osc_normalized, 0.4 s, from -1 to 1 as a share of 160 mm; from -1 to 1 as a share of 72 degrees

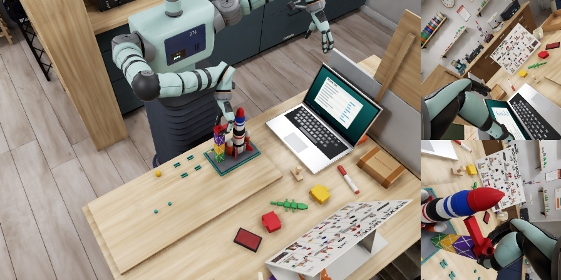R 432 -79 237, -9 -45 -89, 100 -2 -8, 25, tips 13 18 105, 18 55 106, 4 55 105. L 438 340 440, 0 0 -100, -100 0 0, 81, tips 13 10 103, 18 -89 104, 3 -90 105. Base. Camera 1097 -550 1254, -51 32 -80, 56 83 -2

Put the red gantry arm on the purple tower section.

[-0.001, -0.001, -0.031, 0.000, 0.000, 0.000, 0.76, 0.000, 0.000, 0.000, 0.000, 0.000, 0.000, 0.000, 0.000, 0.000, 0.000, 0.000, 0.000, 0.000, 0.000, 0.000, -1.00, 0.000, 0.000, 0.000, 0.000, 0.000, 0.000, 0.000, 0.000, 0.000, 0.000, 0.000, 0.000]
